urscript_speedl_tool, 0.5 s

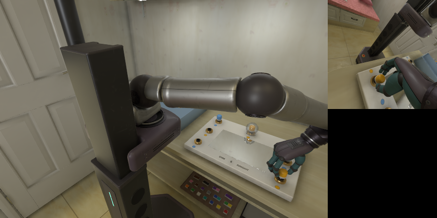R 399 530 435, 1 100 1, -100 1 4, 33, tips 14 23 124, 24 70 125, 6 71 125, -10 40 63, -22 40 56. Base. Camera 606, -3 49 87, 100 5 0

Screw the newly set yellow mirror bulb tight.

speedl(in_tool([0.001, -0.001, 0.000, 0.00, 0.00, -2.01]), a=5)
rq_move(170)
set_thumb([0.000, 0.000, 0.000])
set_index([0.000, 0.000, 0.000])
set_middle([0.000, 0.000, 0.000])
set_ring([0.000, -0.001, 0.003])
set_little([0.001, 0.000, 0.005])
set_base([0.000, 0.000, 0.000])
